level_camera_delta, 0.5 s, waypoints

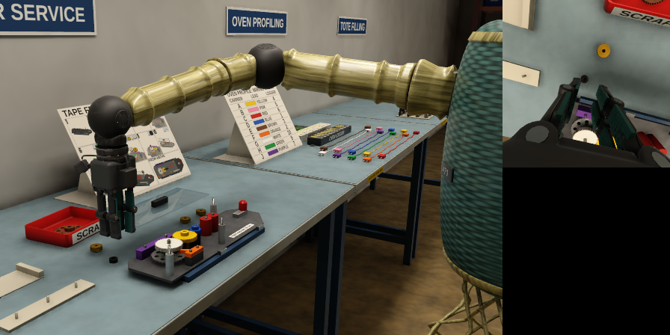R -274 406 1040, 2 100 0, 49 -1 87, 30. Base. Camera 488, 0 25 97, 100 -2 0

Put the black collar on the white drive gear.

R488563498500500502500
